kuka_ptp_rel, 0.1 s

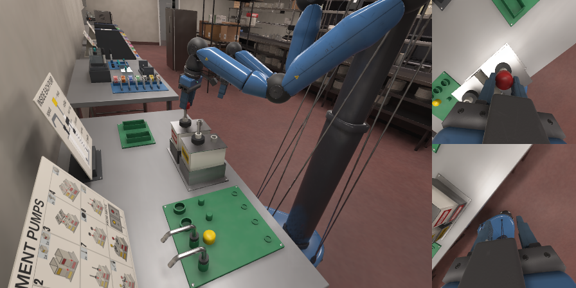R joints 23 -8 128 0 -111 -3, 373 -340 224, 15 -6 -99, -35 -94 1, 54. L joints -33 32 78 0 -99 0, 566 -100 254, 17 -11 -98, -55 -84 0, 36. Torso joints 845. Base. Camera 591 757 589, -17 -84 -52, -99 14 9

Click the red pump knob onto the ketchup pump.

L: PTP_REL {A1 0.03, A2 -0.17, A3 -0.12, A4 0.01, A5 0.29, A6 -0.03}
L: GRIP(0.3)
